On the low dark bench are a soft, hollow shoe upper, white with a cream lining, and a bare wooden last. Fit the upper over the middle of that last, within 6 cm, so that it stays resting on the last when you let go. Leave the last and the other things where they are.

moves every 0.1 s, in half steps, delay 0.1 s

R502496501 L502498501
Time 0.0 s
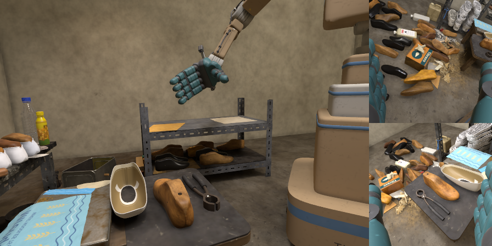C509 R513498445467538413411519542156t500404681i543593684m514593684r486593684l457593684e578411535 L677498296413542473458468585156t500597680i543407683m514407683r486407683l457407683e775446382

R495498495503500503500t500506500i500494500m500494500r500494500l500494500
R483502487510502509500t500511500i500489500m500489500r500489500l500489500
R469506475521502514500t500511500i500489500m500489500r500489500l500489500
R459510468529502516500t500510499i500489500m500489500r500489500l500489500
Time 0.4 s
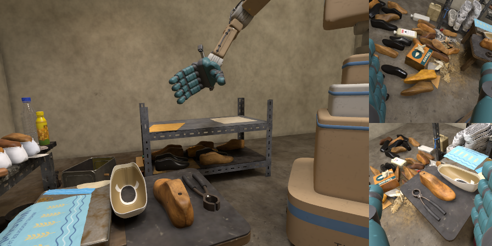C509 R510499443465541416411513544149t500410682i543586684m514586684r486586684l457586684e577411534 L677498296413543473458468585156t500597680i543407683m514407683r486407683l457407683e775446382

R454510465532500519500t500509499i500489500m500489500r500489500l500489500
R454508465532500519500t500510499
R454508465533500517500t500502501i500500499m500500499r500500499l500500499
R453508467535500518500t500512502i500496500m500496500r500496500l500496500
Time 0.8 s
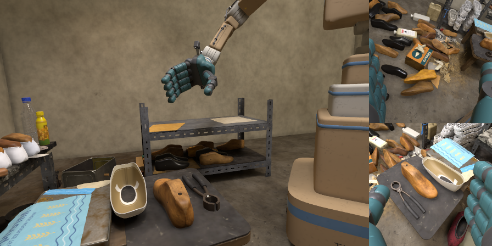C509 R500502435458554427411491544127t500421681i543574684m514574684r486574684l457574684e570411531 L677498296414543473458468585156t500597680i543407683m514407683r486407683l457407683e775446382

R451506466535498516500t500503500i500498500m500498500r500498500l500498500
R451504466535498516500t500507500
R455504467536496514500t500515501i500493501m500493501r500493501l500493501
R455502469536496512500t500498499i500500499m500500499r500500499l500500499
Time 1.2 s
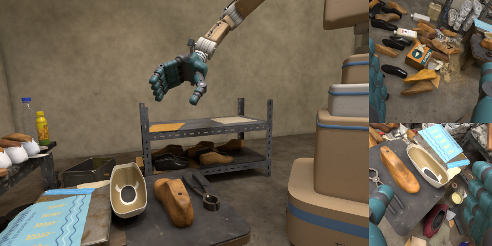C509 R489504428452566442412470537120t500427682i543572684m514572684r486572684l457572684e563415524 L677498296414543473458468585156t500597680i543407683m514407683r486407683l457407683e775446382

R453500468536496512500t500506500i500496500m500496500r500496500l500496500
R451498468536496512500t500493498i500503499m500503499r500503499l500503499
R452496470537494510500
R452494470537494508500
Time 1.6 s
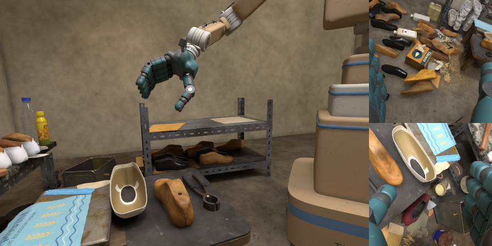C509 R479505421449575459414454523114t500430681i543570684m514570684r486570684l457570684e557423514 L677498296414543473458468585156t500597680i543407683m514407683r486407683l457407683e775446382

R454494471538494506500
R454492471536492504500
R454490471537492502500
R455490473537492502500
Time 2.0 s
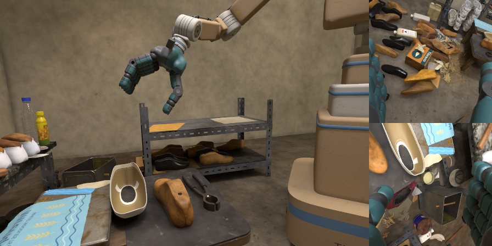C509 R468505415448583478415448504120t500426680i543572683m514572683r486572683l457572683e550432499 L677498296414543473458468585156t500597680i543407683m514407683r486407683l457407683e775446382

R456488471537492500500
R457486474537492500500
R461482475536492497500
R463482475536492495500
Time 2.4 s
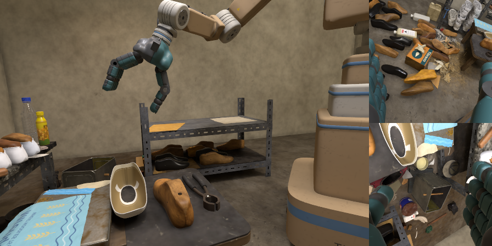C509 R459503409450587498414451484121t500425680i543572683m514572683r486572683l457572683e545438478 L677498296414543473458468585156t500597680i543407683m514407683r486407683l457407683e775446382

R468482479532492496500
R479486484525494499500
R489490493515496500500
hold
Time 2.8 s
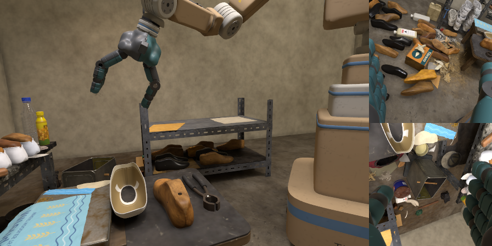C509 R453501405454588513414459470121t500425680i543572683m514572683r486572683l457572683e541439459 L677498296414543473458468585156t500597680i543407683m514407683r486407683l457407683e775446382

hold
hold
R502496501500500500500
hold
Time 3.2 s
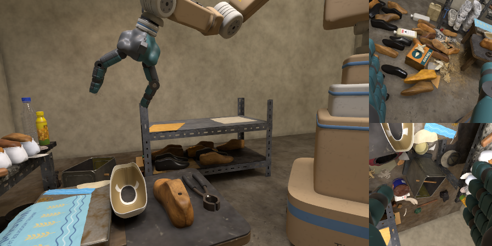C509 R453500405453587514414459469121t500425680i543572683m514572683r486572683l457572683e541439457 L677498296413543473458468585156t500597680i543407683m514407683r486407683l457407683e775446382

hold
R501504502e501508490 L502506501e497510497
R501518502e498520491 L501518502e497520495
R501532502e498534493 L501532502e497532495
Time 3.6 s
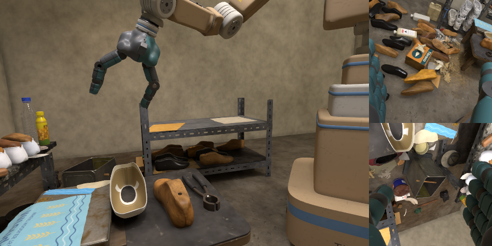C509 R453502405454587514414460469121t500425680i543572683m514572683r486572683l457572683e541439457 L678499296414543474458468585156t500597680i543407683m514407683r486407683l457407683e775447382

R502540501e498542493 L502540501e497538495
R502548501500500500500e498546491 L502548501500500500500e493544494
R501546502e498546493 L502548501e493544494
R501540502e495544495 L502544501e498540493
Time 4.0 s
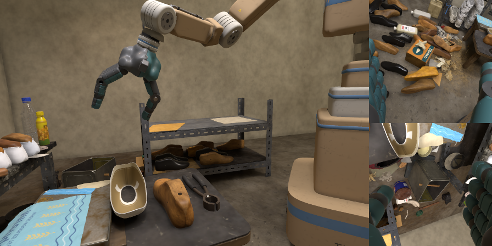C509 R453512405454588515414460469121t500425680i543572683m514572683r486572683l457572683e540447457 L678509297414543474458468585156t500597680i543407683m514407683r486407683l457407683e774454382

R501534502e495542496 L502538501500500500500e500536492
R502532501e495540496 L502534501e502534492
R502536501500500500500e495542495 L502536501e500536492
R502538501e495542495 L502538501e500536494
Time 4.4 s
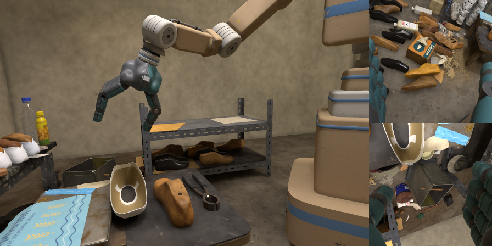C509 R453521406454588515414460469121t500425680i543572683m514572683r486572683l457572683e539456458 L678518297414543474458468585156t500597680i543407683m514407683r486407683l457407683e775462381

R502536501e495542496 L502538501e500536492
R500534500e495540496 L502538501e500536492
R501536502e495540496 L502538501e500536492
R502534501e494540498 L502536501e500534492
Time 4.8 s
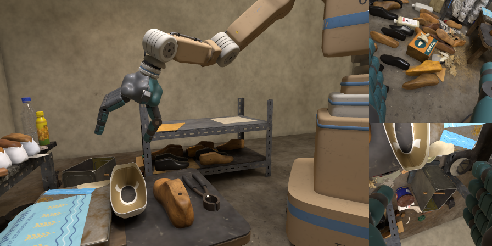C509 R453530406454588515414460469121t500425680i543572683m514572683r486572683l457572683e538465458 L678527297414543474458468585156t500597680i543407683m514407683r486407683l457407683e776469380

R502532501e492540498 L500534500e502534492
R502534501e492540498 L502536501e500534492
R500532500e492538498 L500534500e500534492
R500526500e489534501 L500528500e505528489
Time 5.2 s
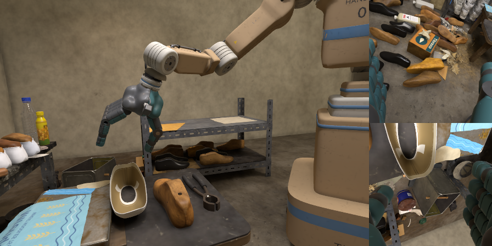C509 R453538405454588515414460469121t500425680i543572683m514572683r486572683l457572683e537473460 L678536297414543474458468585156t500597680i543407683m514407683r486407683l457407683e776475378

R500514500e489528503 L501516498e508520488
R500500500499500502500
L502496501498500501500
hold
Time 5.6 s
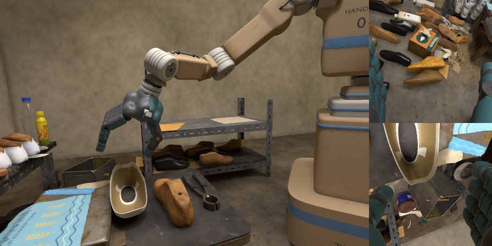C509 R453541405453587514414459469121t500425680i543572683m514572683r486572683l457572683e535478461 L677539296413543474458468585156t500597680i543407683m514407683r486407683l457407683e778479376

L502502501
hold
R502500501t500503500i500496500m500496500r500496500l500496500
R502516499500502500500i500498500m500498500r500498500l500498500
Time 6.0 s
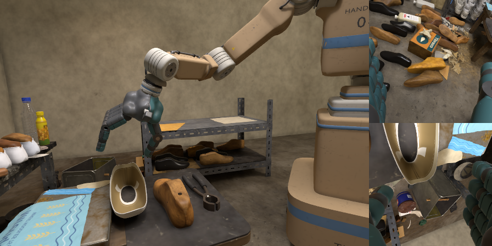C509 R453541405453587515414459469121t500425680i543572683m514572683r486572683l457572683e535478461 L677539296413542473458469585156t500597680i543407683m514407683r486407683l457407683e778479377

R502538494t500512501i500494501m500494501r500494501l500494501
R500560492500502500500t500501500i500499500m500499500r500499500l500499500
R498574491t500510501i500495501m500495501r500495501l500495501
R495576495t500498500i500499500m500499500r500499500l500499500
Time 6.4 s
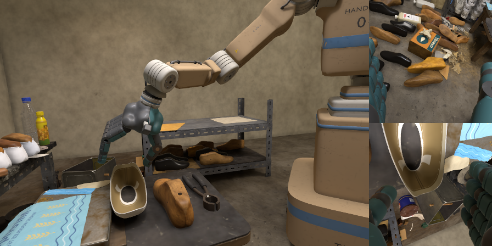C509 R453552404454588515413460470111t500431681i543568684m514568684r486568684l457568684e537481457 L677539296413542473458469585156t500597680i543407683m514407683r486407683l457407683e778479377

R493568496
R492548498
R494528498
R498510501
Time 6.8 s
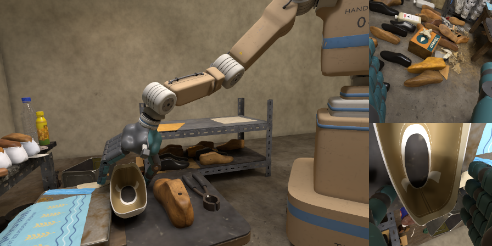C509 R451565403454588516413460470111t500430681i543567684m514567684r486567684l457567684e540486448 L677539296413542473458469585156t500597680i543407683m514407683r486407683l457407683e778479377

R499502502
hold
hold
R503504503t500504500i500495500m500495500r500495500l500495500
R505508504t500510500i500490500m500490500r500490500l500490500
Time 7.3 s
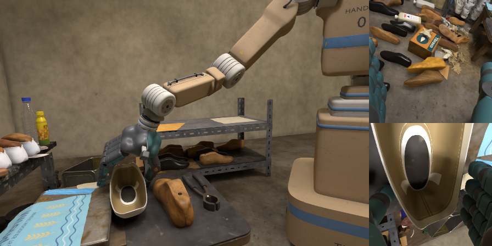C509 R451566403455588516413460470111t500430681i543567684m514567684r486567684l457567684e540486447 L678539296413542473458469585156t500597680i543407683m514407683r486407683l457407683e778479377

R507510504t500511500i500489500m500489500r500489500l500489500
R505510504t500512500i500489500m500489500r500489500l500489500
R503512503t500512500i500489500m500489500r500489500l500489500
R501512502t500513500i500488500m500488500r500488500l500488500
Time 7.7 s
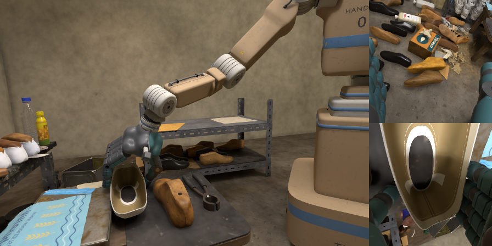C509 R452567403456588516413461470095t500436680i543557684m514557684r486557684l457557684e541486447 L678539296413542473458468585156t500597680i543407683m514407683r486407683l457407683e778479377

R499510502496502505500t500513501i500488500m500488500r500488500l500488500
Rt500513501i500488500m500488500r500488500l500488500
Rt500513501i500488500m500488500r500488500l500488500
Rt500512501i500487500m500487500r500487500l500487500
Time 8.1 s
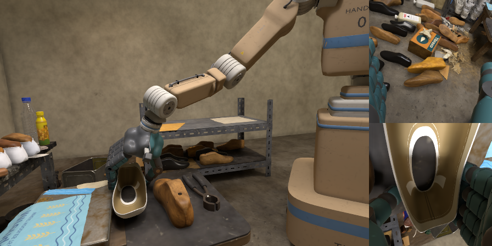C509 R453568403456588516412462470072t500445680i543543684m514543684r486543684l457543684e541487447 L678539296413542473458468585156t500597680i543407683m514407683r486407683l457407683e778479377

Rt500512500i500487500m500487500r500487500l500487500
Rt500512500i500487500m500487500r500487500l500487500
Rt500513499i500493499m500493499r500493499l500493499
Rt500513499i500493499m500493499r500493499l500493499
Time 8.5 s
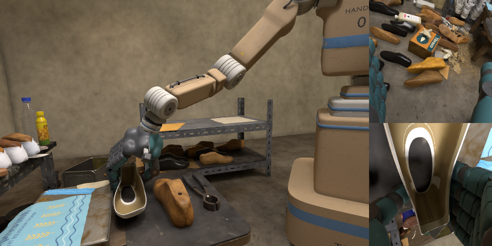C509 R451567403453587515414459471049t500457681i543531684m514531684r486531684l457531684e541487448 L677539296413542473458468585156t500597680i543407683m514407683r486407683l457407683e778479377

Rt500513499
Rt500504499i500496499m500496499r500496499l500496499
Rt500513496i500492498m500492498r500492498l500492498
Rt500521492i500487497m500487497r500487497l500487497
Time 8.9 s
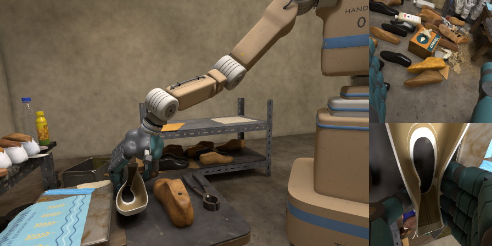C509 R452569403454587515413459471031t500468680i543525683m514525683r486525683l457525683e542487448 L677539296413542473458469585156t500597680i543407683m514407683r486407683l457407683e778479377

Rt500522492i500488497m500488497r500488497l500488497
Rt500516494i500491498m500491498r500491498l500491498
Rt500506499i500495500m500495500r500495500l500495500
R503494503t500498502i500498501m500498501r500498501l500498501
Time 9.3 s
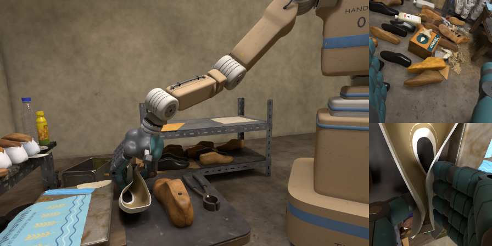C509 R452569403454587515413459471003t500485674i543513681m514513681r486513681l457513681e542487448 L677539296413542473458469585156t500597680i543407683m514407683r486407683l457407683e778479377

Rt500494504i500500502m500500502r500500502l500500502
Rt500494503
R500496500t500494503
hold
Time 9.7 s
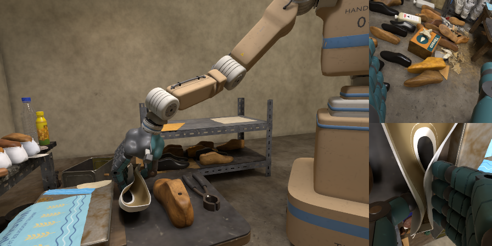C509 R452568404454587515413459471006t500481677i543513682m514513682r486513682l457513682e542487448 L677539296413542473458469585156t500597680i543407683m514407683r486407683l457407683e778479377

R502494501t500496502
R501478502i500500501m500500501r500500501l500500501
R501456502
R501432502500498500500
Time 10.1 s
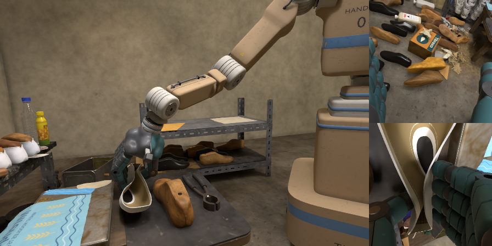C509 R453567404454587515413459471010t500476679i543513683m514513683r486513683l457513683e541487449 L677539296413542473458469585156t500597680i543407683m514407683r486407683l457407683e778479377

R503416503498498499500
R507408506
R508408508499500498500
R511408511
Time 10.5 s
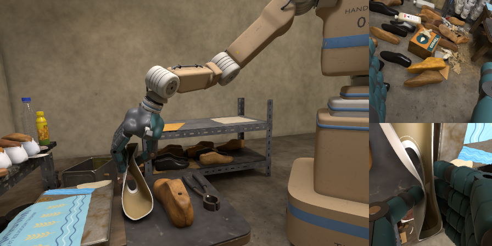C509 R453551404453587514414459470012t500476680i543513684m514513684r486513684l457513684e538482458 L677539296413542473458469585156t500597680i543407683m514407683r486407683l457407683e778479377

R515408514499500498500
R518406517
R521406520498500499500
R520420518
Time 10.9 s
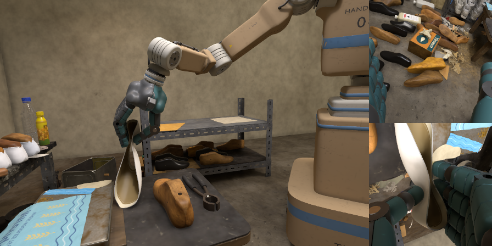C509 R456532407454588513414459470012t500475680i543513684m514513684r486513684l457513684e532471468 L677539296413542473458469585156t500597680i543407683m514407683r486407683l457407683e778479377

R517440515499500498500
R508466508
Rt500499501
hold
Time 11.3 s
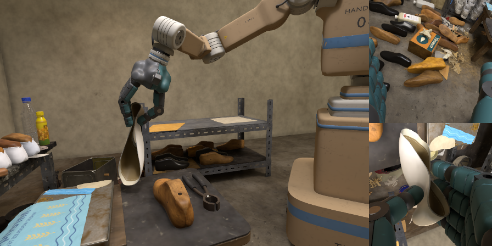C509 R459519410454588511414459471012t500475680i543513684m514513684r486513684l457513684e529459476 L677539296413542473458469585156t500597680i543407683m514407683r486407683l457407683e778479377

hold
Rt500501500
hold
hold
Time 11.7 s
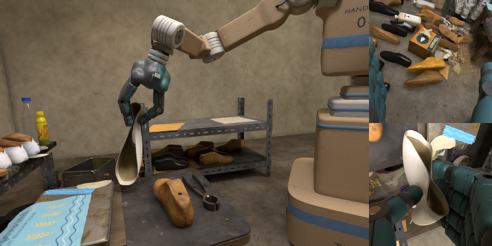C509 R459519410455588512413460471013t500474681i543513684m514513684r486513684l457513684e528459476 L677539296413542473458469585156t500597680i543407683m514407683r486407683l457407683e778479377

R509492521
R518490542501500498500
R531496562502502494500
R542506567503502490500
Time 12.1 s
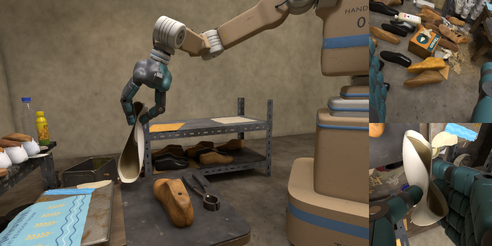C509 R461519414455589512413460471013t500474681i543513684m514513684r486513684l457513684e528454481 L677539296413542473459469585156t500597680i543407683m514407683r486407683l457407683e778479377

R551520555503502488500
R555532534503500488500
R549536503503500490500
R538530473499500489500
